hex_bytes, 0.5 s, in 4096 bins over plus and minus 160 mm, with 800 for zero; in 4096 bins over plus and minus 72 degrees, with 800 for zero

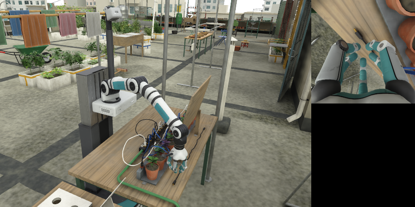R 151 892 1084, -1 100 -1, 43 2 90, 31, tips 0 -23 147, 22 -7 147, 14 19 147, -14 19 147, -22 -7 147. Base. Camera 983, 1 40 92, 100 -3 0

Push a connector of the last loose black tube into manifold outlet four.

81B80492B800800800CE4800800800800800800800800800800800800800800800800800800
